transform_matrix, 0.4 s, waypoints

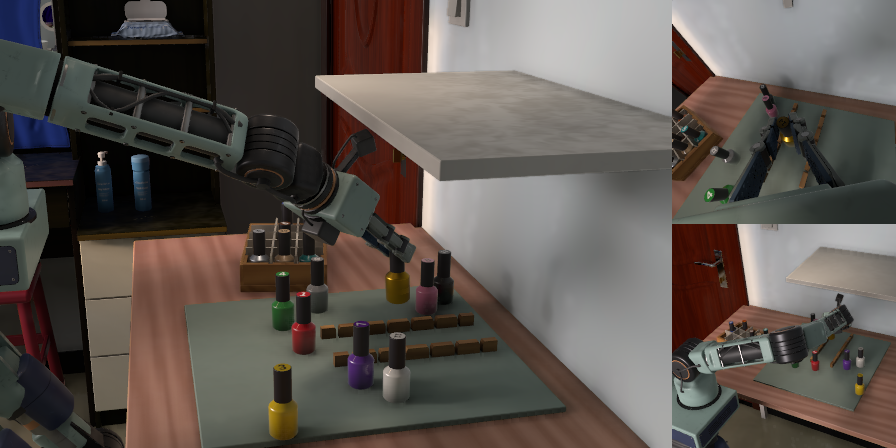R 599 -225 161, 67 44 -60, 56 -83 1, 20. Base. Camera 290 -1277 536, 20 93 -30, 98 -21 0
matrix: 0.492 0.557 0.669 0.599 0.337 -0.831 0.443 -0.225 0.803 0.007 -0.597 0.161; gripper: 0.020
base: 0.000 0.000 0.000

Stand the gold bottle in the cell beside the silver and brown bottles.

matrix: 0.387 0.763 0.518 0.538 0.460 -0.646 0.609 -0.097 0.799 0.003 -0.601 0.193; gripper: 0.011
